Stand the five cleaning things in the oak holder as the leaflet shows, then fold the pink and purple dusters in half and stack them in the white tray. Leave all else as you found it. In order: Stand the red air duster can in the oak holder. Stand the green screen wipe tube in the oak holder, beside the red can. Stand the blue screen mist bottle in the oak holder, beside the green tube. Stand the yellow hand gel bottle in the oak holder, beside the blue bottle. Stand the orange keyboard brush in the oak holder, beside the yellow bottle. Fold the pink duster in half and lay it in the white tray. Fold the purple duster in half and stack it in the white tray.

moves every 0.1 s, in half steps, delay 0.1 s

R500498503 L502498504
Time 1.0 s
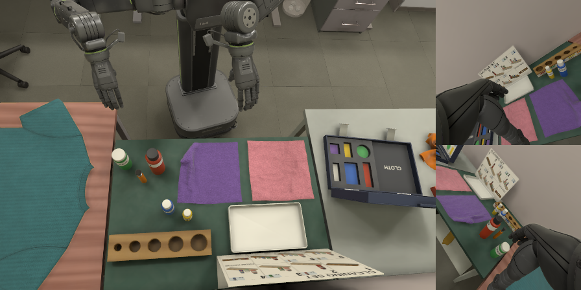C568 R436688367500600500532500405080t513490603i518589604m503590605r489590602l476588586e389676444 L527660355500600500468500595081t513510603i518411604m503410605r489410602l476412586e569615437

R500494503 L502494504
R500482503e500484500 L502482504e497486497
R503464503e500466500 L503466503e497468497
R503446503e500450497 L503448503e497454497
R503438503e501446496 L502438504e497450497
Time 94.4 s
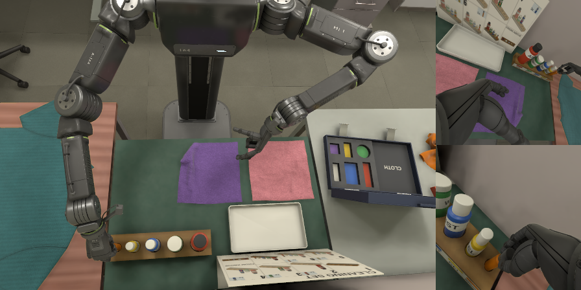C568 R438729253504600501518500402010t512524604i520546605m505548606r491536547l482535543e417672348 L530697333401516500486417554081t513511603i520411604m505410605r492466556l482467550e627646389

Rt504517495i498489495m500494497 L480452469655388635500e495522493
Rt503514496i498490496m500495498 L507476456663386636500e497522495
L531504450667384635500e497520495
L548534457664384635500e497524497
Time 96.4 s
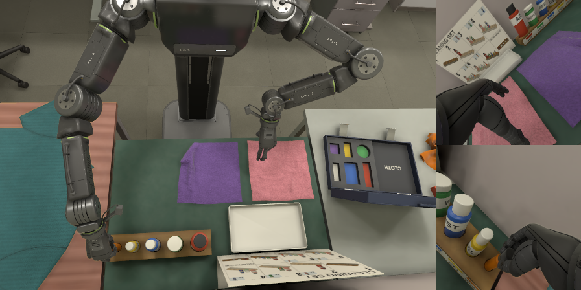C568 R438729253504600501518500402010t513524605i521546605m505547605r491536547l482535543e417672348 L561734344500600504495496600081t513511603i520411604m505410605r492466556l482467550e626659388

Rt503517495i496489495m500494497
Ri497490496 Lt500499500i500503501m500501500
Rt501508498i499495498m500497499 L500500500t500494501i500509501m500507500
R500496503t500499500i501500500m500501500 Lt500488501i500514501m500512500
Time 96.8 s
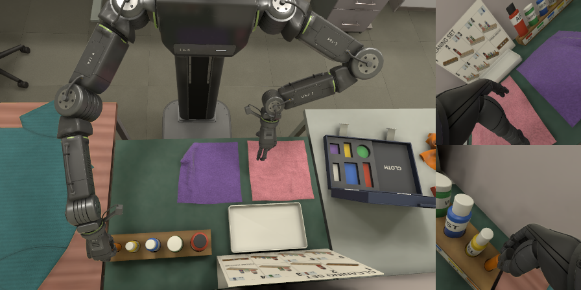C568 R438729253504600501518500402010t513524605i521546605m505548606r491536547l482535543e417672348 L561734344499600504495495600081t513508604i520415605m505413605r492466556l482467550e626659388

R500494503i500501500m500501500 Lt500485501i500512500m500512500
R500492503t500498500i500502500m500502500 L499502501t500487500i500510500m500512500
R500472503t500498500i500502500m500502500 Lt500489500i500505500m500512500
R500448503t500496500i500504500m500504500 L500502503t500491500i500505500m500505500r500500499l501500499
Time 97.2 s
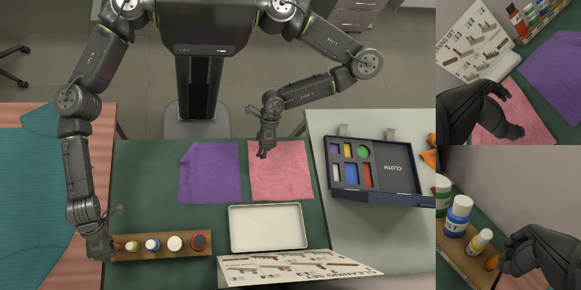C568 R438728253504600501518500402015t513521605i521548606m505550606r491536547l482535543e417672348 L561735344499600505495495600053t513493605i520429606m505427605r492466556l482467550e626659388

R502434507t500493500i500512500m500511500r500498502l501498502 Lt500499500i500500499r501500500l501500500
R506434514500498500500t500489500i500517500m500515500r500499502l501498503 L500502503t500499500i500501500m500501500r500500501
R523450534500494500500t500492500i499514500m500513500r500498505l500499505 Lt501484497i500507499m500509498r500500499l500500499
R542464556500490500500t500497499r500500504l500499504 L499502501t500499500i500503500m500503500r499500500l500501500
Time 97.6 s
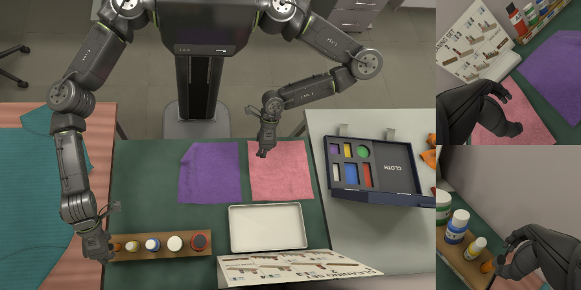C568 R440716255504600501519500402040t512511605i521564606m505564606r491535550l482533546e412668349 L561735344499600505495495600040t513485604i520433605m505433605r492466555l482467550e626659388

R560482580501486501500m500502499r500500502
R571498598501484501500t500501500r500500502 L499502501r500500501
R577512606501484501500l500500501e461510535
R580522609501484501500r500500502 L500502503l500499500
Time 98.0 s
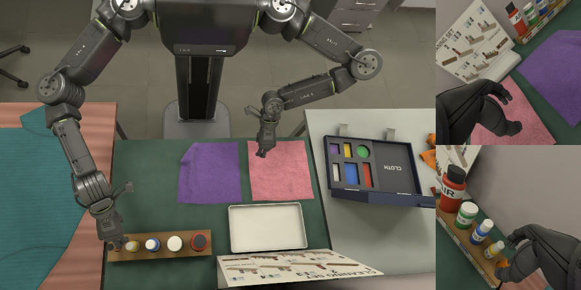C568 R451715270502600501528500404042t512512605i520567606m505566605r491534553l482532549e403670356 L561736344499600504495495600041t513488605i520434605m505434605r492467556l482468550e626659388

R581528607503484500500l500500501
R581532607503484500500r500500501
R580534609504484501500 L500502500
R580534609503484503500
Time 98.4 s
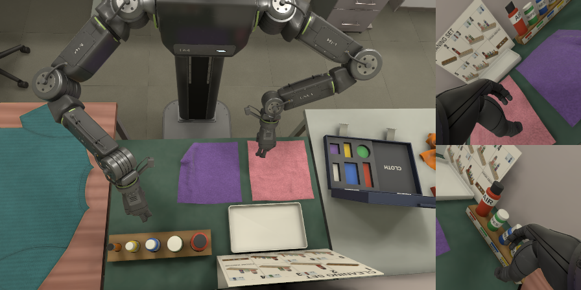C568 R463719286501600501535501406042t512512605i520567606m505566605r491534555l482532550e400672360 L561736344499600505495495600042t513488605i520434605m505434605r492466556l482467550e626659388

R579536607501484501500r500500501 L499502501
R580538606501484501500 L500502503
R580536606503484500500e516532503
R580536606503484500500e524532500
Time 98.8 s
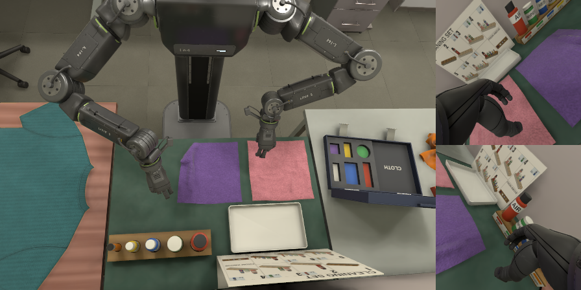C568 R479727307500600502545502411042t512512605i520567606m505566605r491534556l482532550e402679363 L561736344499600504495496600042t513488605i520434605m505434605r492466556l482467550e625660388

R578534604501484501500 L500502500
R578534604501482501500
R578532604501484501500 L499502501
R577530606501484501500
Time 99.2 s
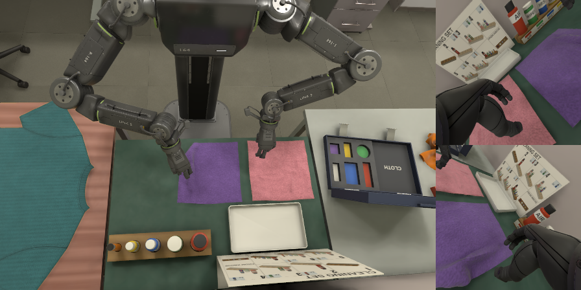C568 R491732323499600503553503415042t512512605i520567606m505566605r491534556l482532550e406684363 L561737344499600504495496600042t513488605i520434605m505434605r492466556l482467550e625660388

R571526595501486501500 L499502501
R559520582501488501500
R540512554501492501500
hold
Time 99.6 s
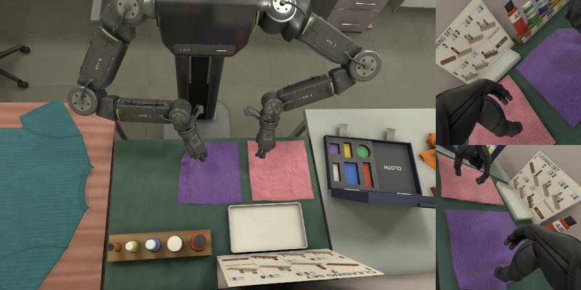C568 R504737340497600503560504420042t512512605i520567606m505566605r491534556l482532550e415694364 L561737344499600504495496600042t513488605i520434605m505434605r492466556l482467550e625660387

R505502510
hold
hold
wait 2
B500502500
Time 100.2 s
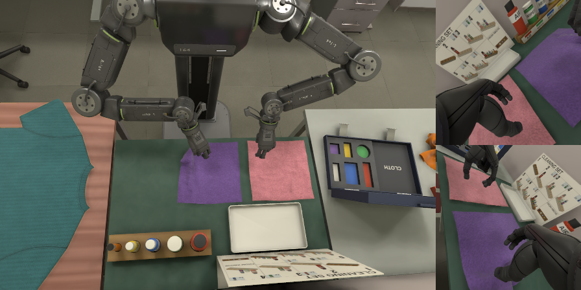C568 R505737341497600504560505420042t512512605i520567606m505566605r491534556l482532550e416694364 L561737344499600504495496600042t513488605i520434605m505434605r492466556l482467550e625660387

B498509500
L500500503 B495521500
R504498504 L504500504500500500500 B491534501
B488545501
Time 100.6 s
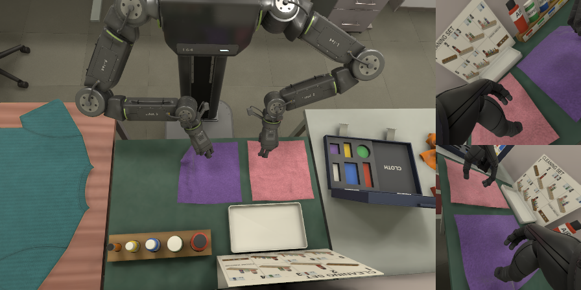C568 R511737343498600504560505420042t512512605i520567606m505566605r491534556l482532550e424694366 L567737346500600505495495600042t513488605i520434605m505434605r492466556l482467550e633660390

B486553502
B486557502
B486557502
B487555501
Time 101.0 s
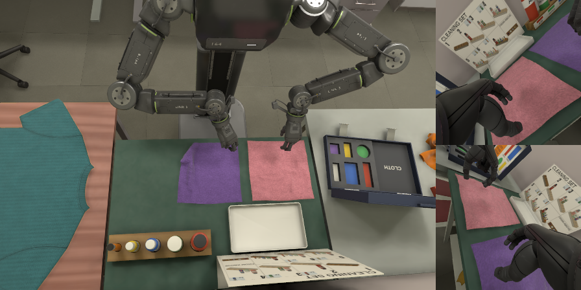C568 R537737351497600504561505421042t512512605i520567606m505566605r491534556l482532550e447694373 L592737355500600505495495600042t513488605i520434605m505434605r492466556l482467550e656660398

B488549501
B490540501
B492529501
B496516500
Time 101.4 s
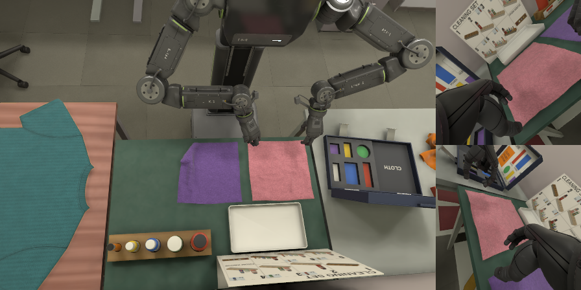C568 R553737356497600504561505421042t512512605i520567606m505566605r491534556l482532550e462694377 L609738360499600505494495600042t513488605i520434605m505434605r492466556l482467550e671660403

hold
hold
hold
hold
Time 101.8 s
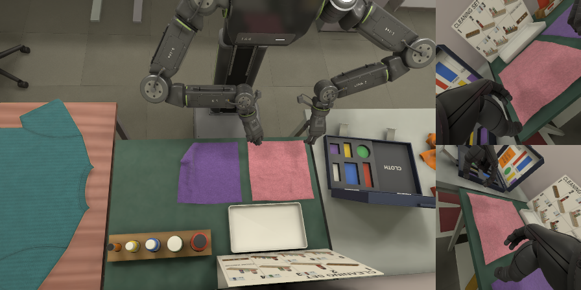C568 R554737356497600504561505421042t512512605i520567606m505566605r491534556l482532550e466694379 L610737360500600505494495600042t513488605i520434605m505434605r492466556l482467550e675660404

hold
hold
hold
hold
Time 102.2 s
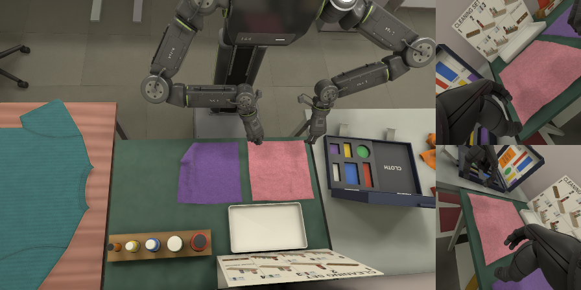C568 R555737357497600504561505421042t512512605i520567606m505566605r491534556l482532550e466694379 L611737360500600505494495600042t513488605i520434605m505434605r492466556l482467550e675660404

R507542495 L497540497
R514582491500502500500 L500580494500502500500
R515596492 L498594496
R507578495 L500576497
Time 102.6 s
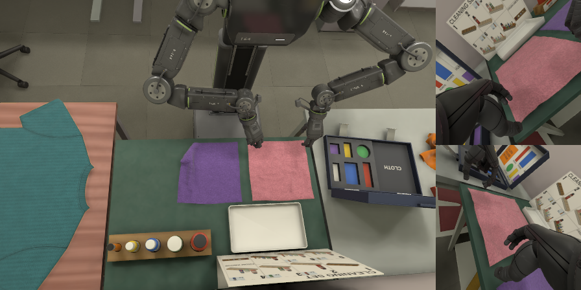C568 R557746356497600504560505421042t512512605i520567606m505566605r491534556l482532550e468696380 L611746359500600505495495600042t513488605i520434605m505434605r492466556l482467550e673663402

R501552501 L499550501
R497532503 L497528503e489512488
R493514507 L495512509
R490506515 L491504516
